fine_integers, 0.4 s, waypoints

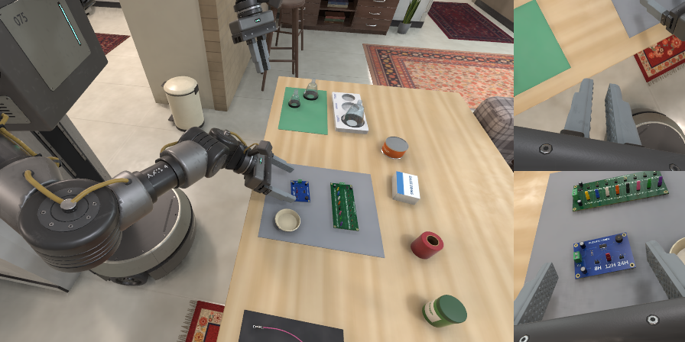R 703 -241 36, 84 -7 -54, -8 -100 0, 90. L 637 12 224, 27 -32 -91, -77 -64 0, 14. Camera 608 -630 536, 2 65 -76, 100 -2 1
70309,-24105,3602,27138,-1125,14927,9001,63708,1204,22438,26286,-12269,5780,1440

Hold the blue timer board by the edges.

71705,-24416,1449,26156,-1035,16604,8401,63719,1253,22423,26283,-12267,5782,1440
